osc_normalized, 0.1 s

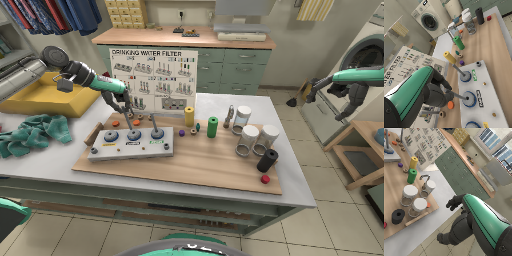R 471 -326 1122, 2 1 -100, 86 51 2, 68, tips 15 5 124, 24 89 125, 6 89 125, -10 40 66, -22 39 60. L 480 314 1042, 1 0 -100, -54 84 -1, 0, tips 15 -37 124, 16 -56 126, 7 -45 63, -10 -43 56, -22 -42 51. Base. Head 7 45. Camera 99 10 1392, 67 9 -74, 12 -99 -1

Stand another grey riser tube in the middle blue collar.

[0.000, 0.000, 0.000, 0.000, 0.000, 0.000, -0.42, 0.000, 0.000, 0.000, 0.000, 0.000, 0.000, 0.000, 0.000, 0.000, 0.000, 0.000, 0.000, 0.000, 0.000, 0.000, -0.006, 0.002, -0.005, -0.012, -0.001, -0.013, 1.00, 0.000, 0.006, 0.006, 0.000, -0.006, 0.006, 0.000, 0.000, 0.000, 0.000, 0.000, 0.000, 0.000, 0.000, 0.000, 0.000, 0.000, 0.000, 0.000, 0.000]
